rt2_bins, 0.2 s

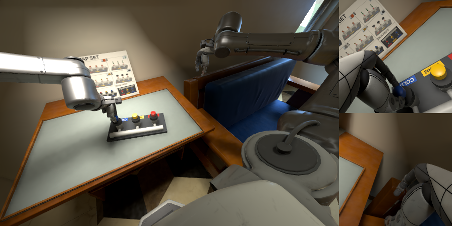R 569 -483 228, 0 0 -100, 97 -26 0, 29, tips 14 20 134, 17 82 135, 7 47 80, -11 43 71. L 577 4 111, 0 0 -100, -97 23 0, 11, tips 15 -31 134, 17 -67 135, 7 -49 67, -11 -47 60. Base. Camera 126 -42 502, 62 -35 -70, -49 -87 0

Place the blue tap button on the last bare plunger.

0 128 128 128 128 128 128 185 128 128 128 128 128 128 128 128 128 128 128 128 128 128 128 128 128 128 255 127 139 131 126 118 132 128 128 128 128 128 128 128 128 128
